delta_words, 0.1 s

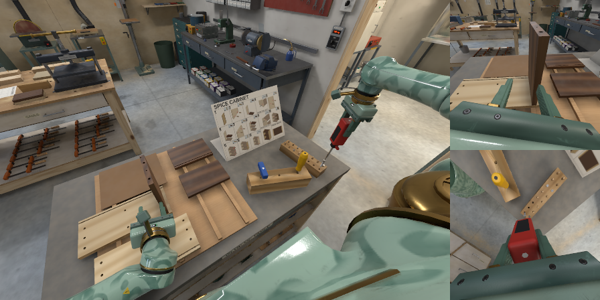R 450 406 515, 1 100 1, 2 -1 100, 42. L -239 531 260, -43 36 83, 90 22 37, 50. Base. Head -30 45. Camera 1553, 0 71 71, 100 0 0

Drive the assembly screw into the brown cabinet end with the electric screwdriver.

R up 1 close 10 L right 19 down 4 away 12 tipaway 13 ccw 5 tipright 3 B500500500 E501500
